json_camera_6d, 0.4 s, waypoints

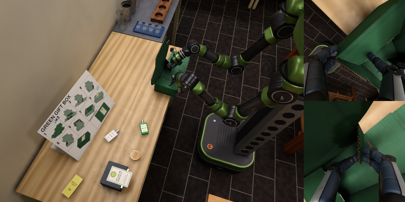R 119 -238 1528, -41 37 83, 75 -37 54, 0, tips 0 8 139, 12 25 147, -12 25 147. L 155 -89 1425, -14 37 92, -39 -87 29, 64, tips 0 40 146, 12 -46 147, -12 -37 146. Base. Camera 2089, 3 -52 -85
{"right": {"position": [0.119, -0.238, 1.528], "rotation": [-0.511, -0.850, 0.126, 0.754, -0.373, 0.540], "gripper": 0.000, "thumb": [0.000, 0.008, 0.139], "index": [0.012, 0.025, 0.147], "middle": [-0.012, 0.025, 0.147]}, "left": {"position": [0.155, -0.089, 1.425], "rotation": [-0.909, 0.317, -0.270, -0.390, -0.875, 0.287], "gripper": 0.064, "thumb": [0.000, 0.040, 0.146], "index": [0.012, -0.046, 0.147], "middle": [-0.012, -0.037, 0.146]}, "base": [0.000, 0.000, 0.000]}

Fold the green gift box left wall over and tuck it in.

{"right": {"position": [0.119, -0.235, 1.528], "rotation": [-0.511, -0.849, 0.136, 0.752, -0.366, 0.548], "gripper": 0.000, "thumb": [0.000, 0.027, 0.124], "index": [0.012, 0.013, 0.144], "middle": [-0.012, 0.002, 0.139]}, "left": {"position": [0.152, -0.088, 1.433], "rotation": [-0.908, 0.319, -0.273, -0.408, -0.826, 0.390], "gripper": 0.050, "thumb": [0.000, 0.040, 0.146], "index": [0.012, -0.038, 0.147], "middle": [-0.012, -0.036, 0.146]}, "base": [0.000, 0.000, 0.000]}
